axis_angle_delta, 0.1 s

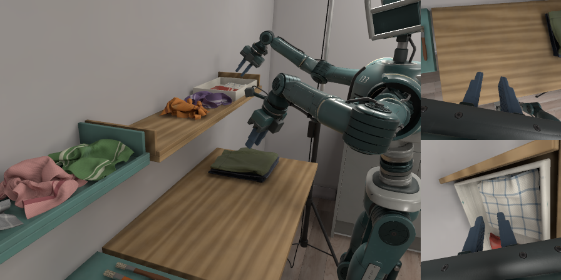R 687 -405 1249, 60 0 -80, -80 1 -60, 23. L 400 288 1151, 44 -16 -88, -34 -94 0, 28. Base. Camera 121 1249 1509, 38 -86 -33, -91 -40 1

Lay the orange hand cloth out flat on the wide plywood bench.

right position: 0.5 0.8 0.3; rotation: 0.02 -0.01 1.00 0.2
left position: 0.0 0.0 0.0; rotation: 0.59 0.36 0.72 0.1
